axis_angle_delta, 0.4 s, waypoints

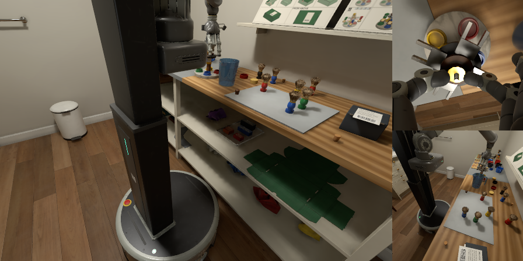R 596 371 1013, 0 0 -100, -40 -91 0, 20, tips 0 -24 158, 30 95 176, 0 20 160, -30 95 176. Base. Camera -310 -583 1226, 54 64 -55, 77 -63 3

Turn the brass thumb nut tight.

position: 0.1 0.0 0.1; rotation: -0.22 0.05 -0.97 0.3; gripper: 2.5; thumb: 0.0 -0.3 0.0; index: 0.0 0.0 0.0; middle: 0.0 0.3 0.0; ring: 0.0 0.0 0.0
base: 0.0 0.0 0.0
